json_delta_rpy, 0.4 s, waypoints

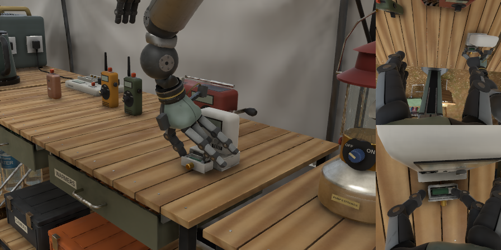R 526 -241 36, 37 -9 -92, 4 -99 11, 52, tips 0 -35 145, 23 102 129, 0 34 146, -23 102 129. L 559 -25 320, 0 0 -100, 0 -100 0, 126, tips 0 76 145, 23 -74 147, 0 -74 147, -23 -74 147. Camera -94 -816 364, 69 66 -30, 70 -71 3

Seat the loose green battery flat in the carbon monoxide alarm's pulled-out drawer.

{"right": {"position": {"x": -1.5, "y": -1.5, "z": 14.0}, "grip": 0.50, "thumb": {"thumb_x": 0.0, "thumb_y": -7.0, "thumb_z": 0.0}, "index": {"index_x": 0.0, "index_y": 0.1, "index_z": -0.1}, "middle": {"middle_x": 0.0, "middle_y": 8.1, "middle_z": -0.2}, "ring": {"ring_x": 0.0, "ring_y": 0.7, "ring_z": -0.5}}, "left": {"position": {"x": 0.2, "y": -0.1, "z": -0.3}, "rotation": {"roll": -0.1, "pitch": -0.1, "yaw": 0.0}}}
